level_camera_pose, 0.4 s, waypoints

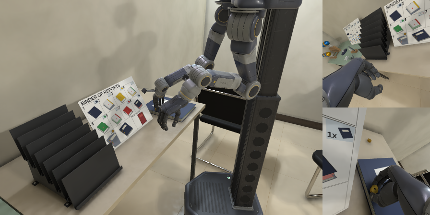R -36 694 1311, 0 100 0, -18 0 98, 19, tips 14 28 125, 21 63 125, 4 61 125, -13 58 122, -28 60 109. L 31 498 794, 0 100 0, 99 0 17, 20, tips 15 -29 124, 21 -64 126, 4 -64 125, -12 -65 122, -28 -67 109. Base. Camera 739, 0 47 88, 100 1 0
R491674578500600500482500598019t500500500i500500500m500500500r500500500l500500500 L508625449500600500599500517020t500500500i500500500m500500500r500500500l500500500 B500500500

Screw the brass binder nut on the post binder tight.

R490674577501600500441500581028t501496500i500504500m500505500r500506500l500506500 L508625449500600500599500517019
